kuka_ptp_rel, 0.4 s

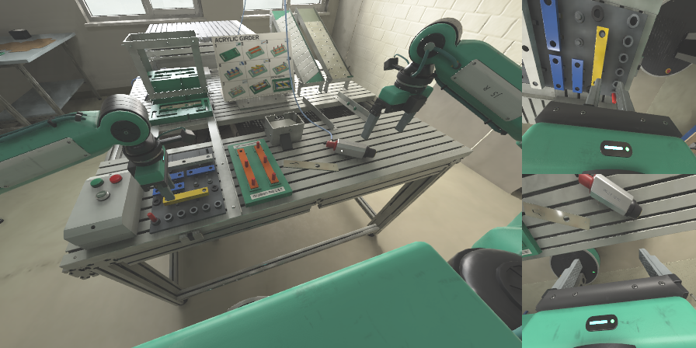R joints 80 82 -56 112 -83 112 -150, 449 -491 181, 0 0 -100, 0 -100 0, 110. L joints 89 37 -79 118 94 -99 -8, 481 118 96, 0 0 -100, -100 -2 0, 28. Torso joints 489. Camera 130 -25 479, 65 -20 -74, -30 -95 0

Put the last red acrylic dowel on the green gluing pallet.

R: PTP_REL {A1 -0.04, A2 -0.02, A3 -0.03, A4 -0.14, A5 -0.05, A6 -0.04, A7 -0.13}
L: PTP_REL {A1 -1.70, A2 9.70, A3 0.72, A4 6.34, A5 -0.19, A6 0.91, A7 -3.81}
